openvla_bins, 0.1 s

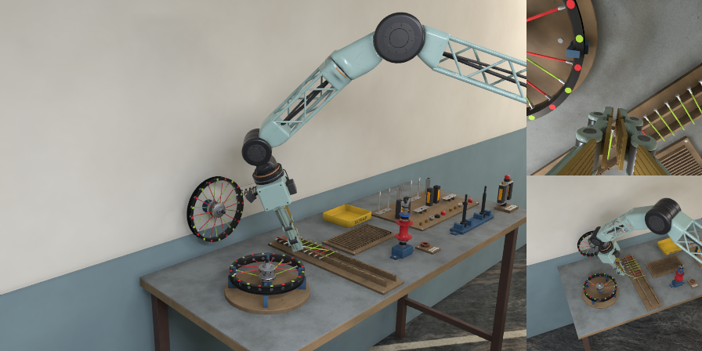R 100 207 1614, 34 85 40, 1 -43 90, 5. Base. Camera 733, 0 -96 -28

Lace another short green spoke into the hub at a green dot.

118 124 135 129 159 145 0 128 128 128
